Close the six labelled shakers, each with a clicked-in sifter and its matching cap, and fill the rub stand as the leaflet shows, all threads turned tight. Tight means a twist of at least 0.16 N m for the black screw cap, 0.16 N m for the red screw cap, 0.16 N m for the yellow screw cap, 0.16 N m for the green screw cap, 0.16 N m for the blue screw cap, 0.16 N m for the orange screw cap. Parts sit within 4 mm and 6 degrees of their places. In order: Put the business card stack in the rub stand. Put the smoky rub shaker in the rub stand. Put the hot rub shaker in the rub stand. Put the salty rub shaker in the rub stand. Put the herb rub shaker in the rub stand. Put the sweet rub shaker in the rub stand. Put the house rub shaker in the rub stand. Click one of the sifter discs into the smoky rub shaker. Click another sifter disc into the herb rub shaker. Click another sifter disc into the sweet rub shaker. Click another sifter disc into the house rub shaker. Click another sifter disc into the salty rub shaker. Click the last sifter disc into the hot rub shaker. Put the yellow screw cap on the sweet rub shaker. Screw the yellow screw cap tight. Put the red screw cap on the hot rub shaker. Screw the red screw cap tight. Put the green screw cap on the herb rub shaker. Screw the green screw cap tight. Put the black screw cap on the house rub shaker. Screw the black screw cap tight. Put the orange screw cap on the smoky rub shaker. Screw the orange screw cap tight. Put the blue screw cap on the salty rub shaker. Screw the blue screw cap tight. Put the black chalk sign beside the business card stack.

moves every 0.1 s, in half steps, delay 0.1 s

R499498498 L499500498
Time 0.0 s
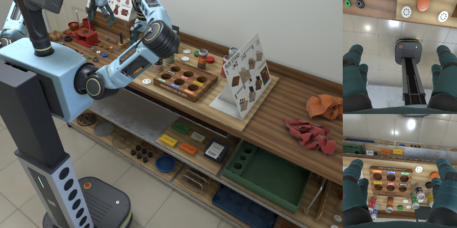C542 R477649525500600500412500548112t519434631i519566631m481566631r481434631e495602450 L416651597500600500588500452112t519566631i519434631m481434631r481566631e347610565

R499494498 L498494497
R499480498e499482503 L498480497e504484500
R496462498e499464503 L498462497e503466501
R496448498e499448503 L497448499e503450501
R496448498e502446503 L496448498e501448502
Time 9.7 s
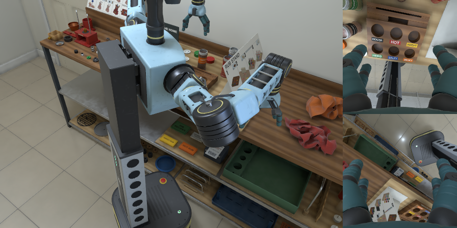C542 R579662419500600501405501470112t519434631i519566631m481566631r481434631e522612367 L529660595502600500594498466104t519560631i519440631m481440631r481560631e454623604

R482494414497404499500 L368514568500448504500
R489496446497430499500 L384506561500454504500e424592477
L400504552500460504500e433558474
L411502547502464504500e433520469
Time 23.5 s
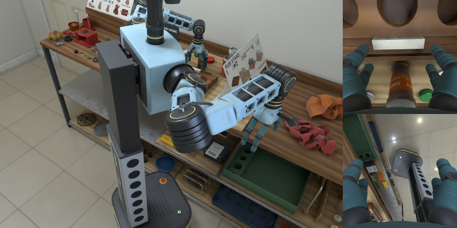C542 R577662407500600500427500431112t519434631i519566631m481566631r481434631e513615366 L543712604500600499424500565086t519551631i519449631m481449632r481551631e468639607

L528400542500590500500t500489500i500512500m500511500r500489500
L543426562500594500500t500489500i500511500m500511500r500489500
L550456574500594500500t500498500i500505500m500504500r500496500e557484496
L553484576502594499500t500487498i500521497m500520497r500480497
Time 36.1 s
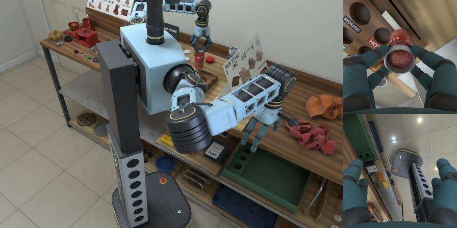C542 R577662407500600500427500431112t519434631i519566631m481566631r481434631e513615366 L540685590502600501598498522031t519523630i519476631m481477631r481523631e465634607

L429540480t499481493i500530487m500529487r500471488
L458548487t499480493i500531486m500530487r500470487
L480538493t499479492i500532485m500531486r500469486
Li500533484m500533485r500468485
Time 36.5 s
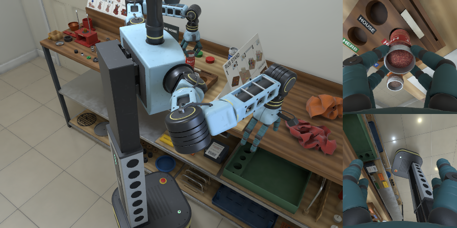C542 R577662407500600500427500431112t519434631i519566631m481566631r481434631e513615366 L532692587501600501598499522031t519523630i519476631m481477631r481523631e458636606

L495508498t499478491i500534483m500534484r500467484
Lt499477491i500535483m500535483r500466484
Lt499476490i500536481m500536482r500465482
Li500537481m500537481r500464482
L499500498t499475489i501538479m501538480r501463480
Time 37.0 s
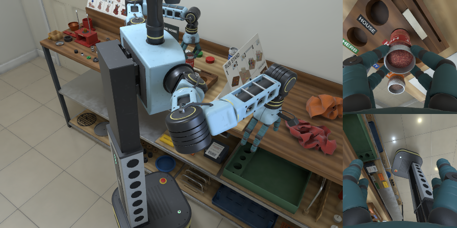C542 R577662407500600500427500431112t519434631i519566631m481566631r481434631e513615366 L531693587500600501598500522030t519523630i519477631m481477631r481523631e457636606

L499512498t499474489i501539479m501539479r501462480
L499526498t499473488i501540478m501540478r501461479
L497542499i501541477m501540477r501460478
L497552497t499472487i501542476m501541476r501459477
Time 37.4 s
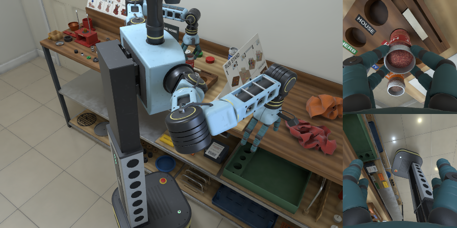C542 R577662407500600500427500431112t519434631i519566631m481566631r481434631e513615366 L532697587500600501598500522030t519523630i519477631m481477631r481523631e458637606

L497552497t499471487i501543475m501542475r501458476
L497544497
L497528499
hold
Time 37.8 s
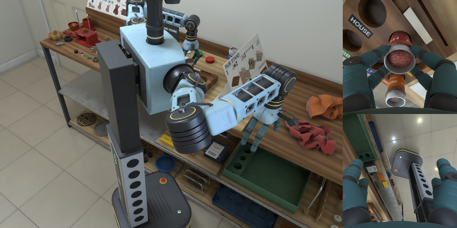C542 R577662408500600500427500431112t519434631i519566631m481566631r481434631e513615366 L532704587500600501598500522030t519523630i519477631m481477631r481523631e458639606

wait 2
Lt499478491i501535483m501534483r501466484
Lt500492497i500513496m500513496r500488496
Lt500501500i500499500m500499500r500501500
Lt500503500i500497500m500497500r500503500
Lt500504500i500495500m500495500r500505500
hold
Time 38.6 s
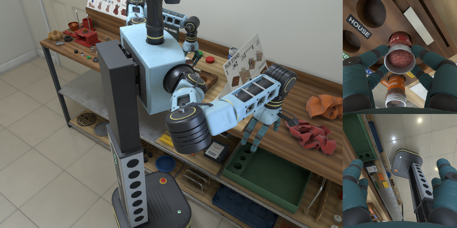C542 R577662407500600500427500431112t519434631i519566631m481566631r481434631e513615366 L532705587500600501598500522038t519527630i519473631m481473631r481527631e458639606

Lt500503500
Lr500501500
L498496501t500506500i500494500m500494500r500506500
L498472501t500507500i500493500m500493500r500507500
L499444509500498500500t500506501
L501430534500492500500m500496500
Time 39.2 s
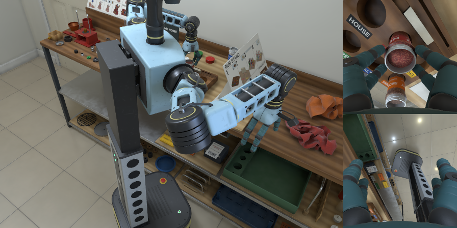C542 R577662407500600500427500431112t519434631i519566631m481566631r481434631e513615366 L532703587500600501598500522051t519534630i519467631m481467631r481533631e458638606

L505432565500486500500
L509448600498482501500t499500500
L511464625498478501500
L511482642500478500500
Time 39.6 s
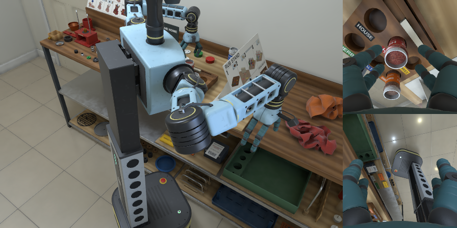C542 R577662407500600500427500431112t519434631i519566631m481566631r481434631e513615366 L533693597500600500596500529055t519536631i519465631m481465631r481535631e457637606

Re500500500 L512494649502478499500e519492503
L513502651502478499500
L513506652502478499500
L513508652502476499500
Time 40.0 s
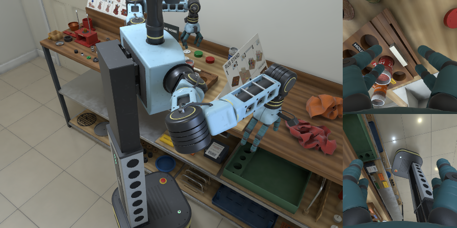C542 R577662408500600500427500431112t519434631i519566631m481566631r481434631e513615366 L535692620500600499592501540055t518536631i519465631m481464631r481535631e461636606

L511512651504476498500
L512512649504476500500
L511512642504478500500
L510510624504478500500
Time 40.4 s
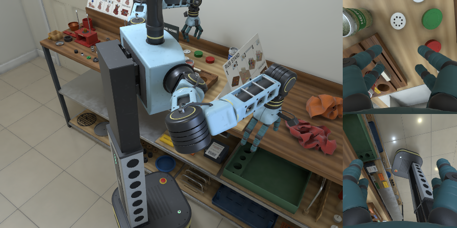C542 R577662408500600500427500431112t519434631i519566631m481566631r481434631e513615366 L538694647500600498585501553055t518536631i519465631m481464631r481536631e473636607

L508508598504478500500
L504504561
hold
L498500512
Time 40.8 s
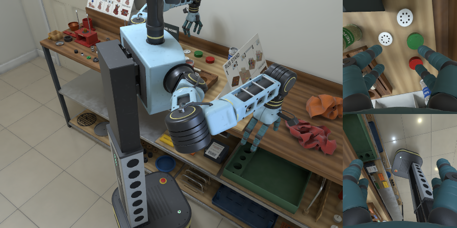C542 R577662408500600500427500431112t519434631i519566631m481566631r481434631e513615366 L539695659500600498580501560055t518536631i519465631m481464631r481536631e486637605

hold
L498500501502498499500
hold
hold
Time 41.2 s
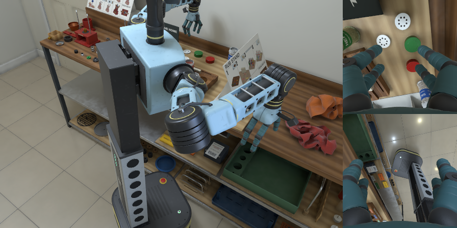C542 R577662408500600500427500431112t519434631i519566631m481566631r481434631e513615366 L539695660500600500579500561055t518536631i519465631m481464631r481536631e486637605

B500499499
B504495490
B511488473
B518480455
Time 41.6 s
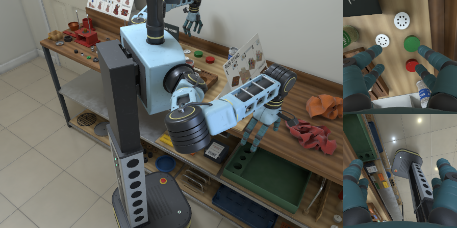C542 R576661405500600500426500433112t519434631i519566631m481566631r481434631e512615364 L543695659501600499580500560055t518536631i519465631m481464631r481536631e493637603

B522474442
B523471438
B521473442
B517479453
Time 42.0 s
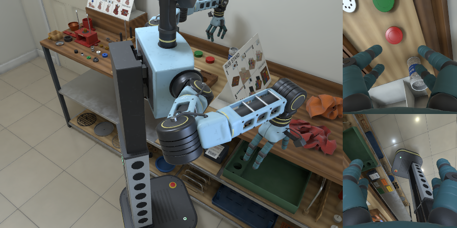C542 R578662383500600500416500446112t519434631i519566631m481566631r481434631e505615353 L586696638500600500589500546055t518536631i519465631m481464631r481536631e526637592

B511487470
hold
hold
hold
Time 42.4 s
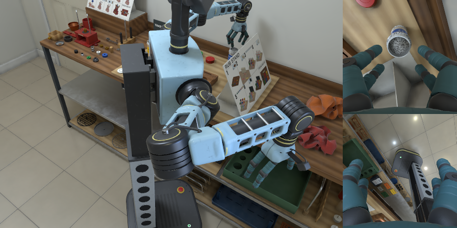C542 R575662373500600500412500452112t519434631i519566631m481566631r481434631e502615350 L602695627500600500592500539055t518536631i519465631m481464631r481536631e536637588

hold
hold
hold
hold
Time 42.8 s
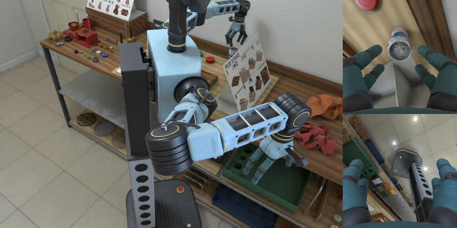C542 R575662374500600500412500452112t519434631i519566631m481566631r481434631e503615350 L601695628500600500592500539055t518536631i519465631m481464631r481536631e536637588

hold
hold
hold
hold
